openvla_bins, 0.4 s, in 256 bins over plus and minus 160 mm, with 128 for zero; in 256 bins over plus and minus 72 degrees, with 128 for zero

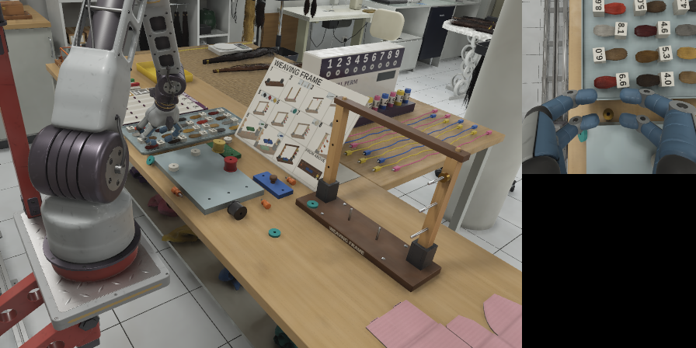R -321 -110 1310, -32 58 74, 80 -25 55, 26, tips 19 -21 131, 18 21 130, -18 21 131, -18 -21 131. Base. Camera 648, 8 -86 -51

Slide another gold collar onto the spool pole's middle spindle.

127 127 128 128 128 128 53 128 128 128 128 128 128 128 128 128 128 128 128 128 128 128
